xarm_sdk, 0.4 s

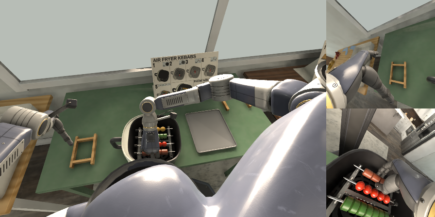R 317 107 897, -4 2 -100, -90 43 5, 19, tips 15 29 124, 24 63 126, 6 63 125, -10 42 56, -22 42 51. L 503 403 1073, 0 0 -100, -97 -25 0, 96, tips 17 31 114, 23 -122 116, 4 -123 122, -14 -122 116, -34 -117 93. Base. Camera 79 195 1573, 53 -29 -80, -48 -88 0
right.set_servo_cartesian([317.2, 107.2, 896.5, 177.4, 0.2, -115.6])
right.set_gripper_position(172)
right.move_thumb(14.6, 28.7, 124.0)
right.move_index(23.9, 63.0, 125.6)
right.move_middle(6.3, 63.4, 125.2)
right.move_ring(-9.7, 42.0, 55.8)
right.move_little(-22.0, 42.0, 50.8)
left.set_servo_cartesian([502.8, 402.9, 1072.6, 180.0, -0.2, -75.6])
left.set_gripper_position(850)
left.move_thumb(17.2, 30.8, 114.3)
left.move_index(23.3, -122.5, 116.0)
left.move_middle(4.3, -122.8, 121.7)
left.move_ring(-14.0, -122.3, 115.7)
left.move_little(-34.2, -116.6, 93.0)
base.move(0.0, 0.0, 0.0)

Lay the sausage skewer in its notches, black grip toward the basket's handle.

right.set_servo_cartesian([317.5, 107.6, 891.5, 177.3, 0.1, -116.1])
right.set_gripper_position(43)
right.move_thumb(15.8, 40.2, 120.7)
right.move_index(22.8, 56.0, 123.6)
right.move_middle(6.0, 58.4, 123.2)
right.move_ring(-9.8, 42.2, 55.7)
right.move_little(-21.6, 42.0, 50.7)
left.set_servo_cartesian([502.8, 402.5, 1072.8, 180.0, -0.1, -75.6])
left.move_thumb(17.1, 31.5, 114.1)
left.move_index(23.1, -124.0, 114.1)
left.move_middle(4.5, -122.3, 122.1)
left.move_ring(-14.0, -122.1, 115.8)
left.move_little(-34.2, -116.7, 93.1)
base.move(0.1, 0.0, 0.0)
